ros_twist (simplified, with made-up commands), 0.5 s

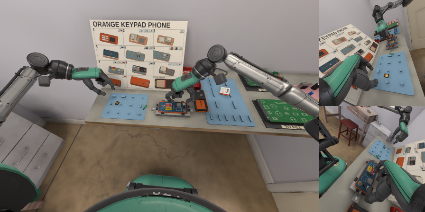R 448 -53 40, -13 -4 -99, -8 100 -3, 31, tips 16 15 108, 16 79 109, 6 43 71, -10 41 60, -22 40 55. L 474 272 64, -1 -35 -93, -49 82 -30, 18, tips 15 -24 124, 15 -71 126, 6 -43 74, -10 -40 66, -22 -39 60. Base. Head 5 46. Camera 133 7 431, 59 6 -80, 8 -100 -1

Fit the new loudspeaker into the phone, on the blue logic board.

right_twist: {linear: {x: 0.095, y: -0.171, z: -0.010}, angular: {x: -0.08, y: -0.23, z: -0.09}}
right_gripper: {position: 0.032}
right_thumb: {thumb_x: 0.000, thumb_y: 0.000, thumb_z: 0.000}
right_index: {index_x: 0.000, index_y: 0.000, index_z: 0.000}
right_middle: {middle_x: 0.000, middle_y: 0.002, middle_z: 0.002}
right_ring: {ring_x: 0.000, ring_y: -0.002, ring_z: 0.007}
right_little: {little_x: 0.001, little_y: 0.000, little_z: 0.006}
left_twist: {linear: {x: -0.008, y: -0.009, z: -0.014}, angular: {x: 0.06, y: 0.30, z: 0.65}}
left_gripper: {position: 0.003}
left_thumb: {thumb_x: 0.001, thumb_y: -0.016, thumb_z: -0.002}
left_index: {index_x: 0.003, index_y: 0.021, index_z: -0.003}
left_middle: {middle_x: 0.000, middle_y: 0.000, middle_z: 0.000}
left_ring: {ring_x: 0.000, ring_y: 0.000, ring_z: 0.000}
left_little: {little_x: 0.000, little_y: 0.000, little_z: 0.000}
cmd_vel: {linear: {x: 0.000, y: 0.000}, angular: {z: 0.000}}
head: {pan: 0.00, tilt: 0.00}
